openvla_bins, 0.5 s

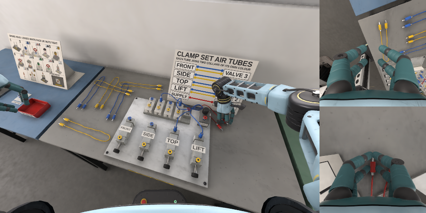R 371 78 683, 37 79 48, -67 59 -45, 0, tips 19 -6 130, 19 6 130, -19 13 130, -19 -13 131. L -552 -9 483, 12 67 73, 55 -66 51, 25, tips 19 20 131, 19 -20 131, -19 -20 131, -19 20 131. Base. Head -1 52. Camera 610, 0 -62 -79

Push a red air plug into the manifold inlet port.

128 125 123 128 128 128 0 128 126 129 128 132 130 128 131 130 128 124 129 128 128 128 128 128 128 56 128 128 128 128 128 128 128 128 128 128 128 128 128 128 128 128 128
